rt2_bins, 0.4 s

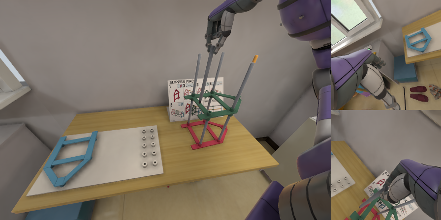R 403 -412 514, 5 0 -100, 100 -5 5, 1, tips 15 36 124, 16 59 125, 7 45 62, -10 43 56. L 295 456 366, 0 0 -100, -100 0 0, 96, tips 15 12 123, 21 -106 124, 4 -106 125, -13 -107 122. Base. Head -34 38. Camera 139 -48 592, 65 -44 -62, -56 -83 0

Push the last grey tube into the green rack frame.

0 107 106 117 127 128 124 255 128 128 128 128 128 128 128 128 128 128 128 128 128 128 128 128 128 128 0 128 128 128 128 128 128 128 128 128 128 128 128 128 128 128 128 128
